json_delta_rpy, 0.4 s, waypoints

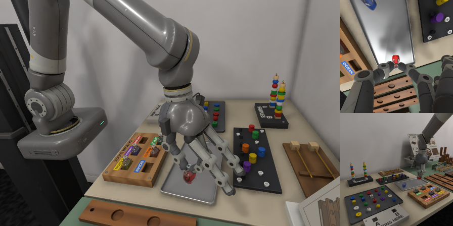R 557 -170 76, 5 -3 -100, 88 -47 6, 7, tips 0 -17 175, 30 114 165, 0 13 177, -30 114 165. Base. Camera 606 -521 391, -20 88 -43, 98 17 -11

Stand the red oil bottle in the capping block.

{"arm": {"position": {"x": -39.3, "y": 37.1, "z": 52.8}, "grip": 0.00, "thumb": {"thumb_x": 0.0, "thumb_y": 12.0, "thumb_z": -4.6}, "index": {"index_x": 0.0, "index_y": -12.2, "index_z": 8.1}, "middle": {"middle_x": 0.0, "middle_y": -19.2, "middle_z": -8.5}, "ring": {"ring_x": 0.0, "ring_y": -12.2, "ring_z": 8.1}}, "base": {"forward": 0.1, "left": 0.0, "turn_left": 0.1}}
